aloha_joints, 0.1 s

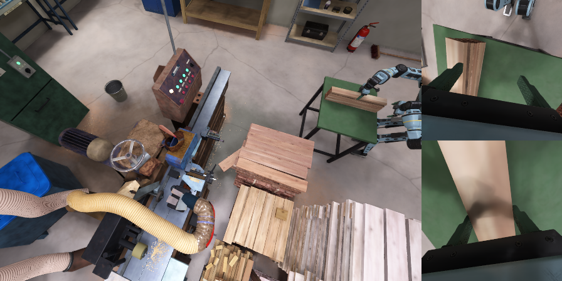R joints 128 -3 -90 49 94 -93 50, 615 24 127, -1 0 -100, -5 100 0, 76. L joints 120 62 -64 131 -67 86 -107, 378 184 210, 0 -41 -91, 0 91 -41, 110. Torso joints 319. Base. Camera 1544 1653 1614, 17 -37 -91, -93 -38 -2
[2.097, 1.084, -1.119, 2.294, -1.176, 1.492, -1.876, 1.00, 2.227, -0.060, -1.577, 0.861, 1.647, -1.626, 0.871, 0.69, 0.319, 0.000, 0.000, 0.000]

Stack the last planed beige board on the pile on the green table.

[2.098, 1.083, -1.119, 2.294, -1.176, 1.492, -1.875, 1.00, 2.213, -0.082, -1.579, 0.828, 1.639, -1.621, 0.857, 0.60, 0.319, 0.000, 0.000, 0.000]
